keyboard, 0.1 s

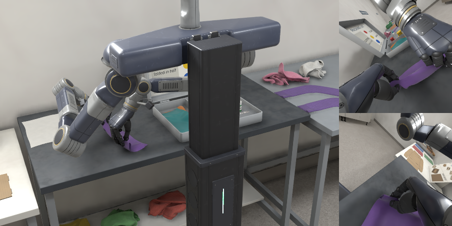R -218 886 1514, 0 100 -1, -83 -1 -56, 0, tips 16 37 125, 24 49 125, 8 49 127, -10 41 58, -21 40 52. L -307 861 1641, 12 99 9, -81 15 -57, 0, tips 15 -45 122, 23 -57 125, 6 -58 123, -11 -43 56, -22 -42 51. Base. Camera 924, -2 45 89, 100 3 0

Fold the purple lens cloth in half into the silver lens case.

R> d3 r10 w1 L> d4 r9 w2 e1 j1
